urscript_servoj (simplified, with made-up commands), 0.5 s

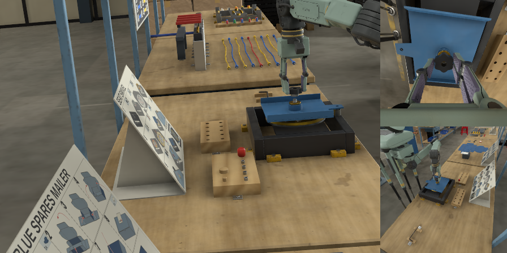R joints -53 116 73 118 59 92 -166, 599 -91 166, 0 1 -100, 99 11 0, 42. Torso joints 619. Base. Camera 856 1699 614, 4 -96 -29, -100 -1 -9
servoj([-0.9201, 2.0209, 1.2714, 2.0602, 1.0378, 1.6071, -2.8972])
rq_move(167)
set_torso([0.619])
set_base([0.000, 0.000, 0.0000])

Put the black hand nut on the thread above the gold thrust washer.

servoj([-0.9237, 2.0177, 1.2792, 2.0672, 1.0429, 1.5963, -2.9074])
rq_move(186)
set_base([0.000, 0.000, -0.0001])
